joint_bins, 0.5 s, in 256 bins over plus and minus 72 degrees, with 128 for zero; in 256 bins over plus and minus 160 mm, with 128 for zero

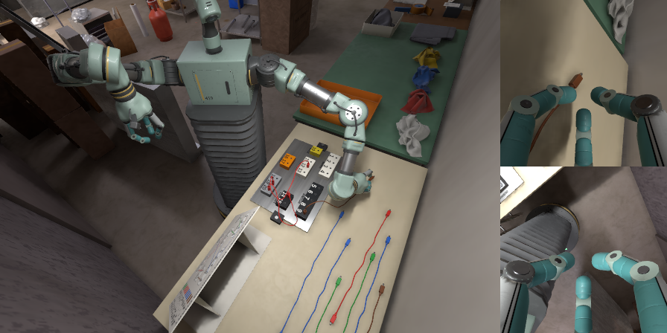R joints 123 29 -89 96 -106 130 -66, 437 -122 467, 0 0 -100, -1 -100 0, 23, tips 0 -20 147, 17 10 146, -17 9 146. L joints 72 64 -116 77 -160 124 113, 286 662 57, -57 64 -51, -34 38 86, 20, tips 0 18 147, 15 -9 147, -16 -9 147. Torso joints 438. Base. Camera 887 306 947, -58 -16 -80, -13 99 -10

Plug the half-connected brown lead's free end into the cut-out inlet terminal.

128 128 128 128 128 128 128 41 128 128 128 128 128 128 128 128 128 126 128 129 125 129 126 129 35 128 128 128 128 128 128 128 128 128 128 128 128 128
